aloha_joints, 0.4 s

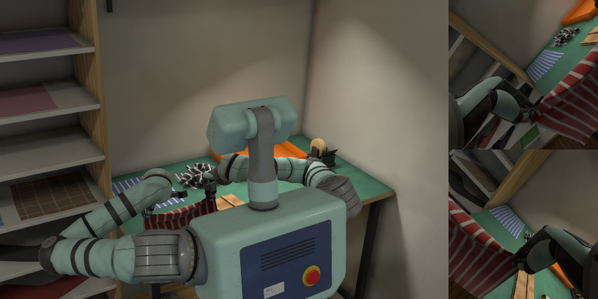R joints 71 45 -51 130 82 -133 129, 481 -84 196, 17 0 -99, 99 0 17, 0, tips 13 25 104, 16 36 103, 3 36 103. L joints 63 48 -43 133 80 -132 121, 481 117 194, 17 0 -99, -99 0 -17, 0, tips 13 -27 104, 18 -37 104, 4 -37 104. Torso joints 196. Base. Camera -705 539 1013, 78 -44 -44, -48 -87 2
[1.106, 0.829, -0.755, 2.316, 1.402, -2.296, 2.113, 0.00, 0.013, -0.027, 0.104, 0.018, -0.037, 0.104, 0.004, -0.037, 0.104, 1.242, 0.779, -0.893, 2.270, 1.436, -2.320, 2.245, 0.00, 0.013, 0.025, 0.104, 0.016, 0.036, 0.103, 0.003, 0.036, 0.103, 0.196, 0.000, 0.000, 0.000]

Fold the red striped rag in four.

[1.060, 0.771, -0.710, 2.189, 1.257, -2.176, 1.920, 0.00, 0.014, -0.041, 0.100, 0.017, -0.029, 0.100, 0.004, -0.035, 0.103, 1.179, 0.731, -0.836, 2.144, 1.279, -2.194, 2.038, 0.00, 0.014, 0.039, 0.100, 0.016, 0.029, 0.100, 0.004, 0.035, 0.102, 0.196, 0.000, 0.000, 0.000]
